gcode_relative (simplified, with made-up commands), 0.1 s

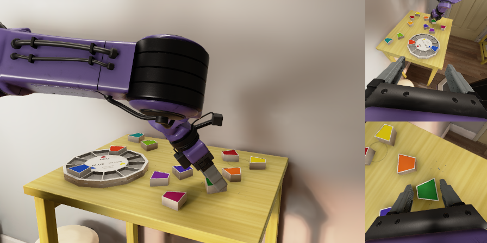R 423 -565 30, 28 -50 -82, -87 -49 0, 62. L 448 36 250, 4 -83 -56, -100 1 -10, 94. Camera -326 -632 382, 95 19 -27, 20 -98 0

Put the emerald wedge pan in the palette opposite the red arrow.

T1 G91 G1 X-0.8 Y0.3 Z-0.1 A0.0 B0.0 C0.5 S40.2
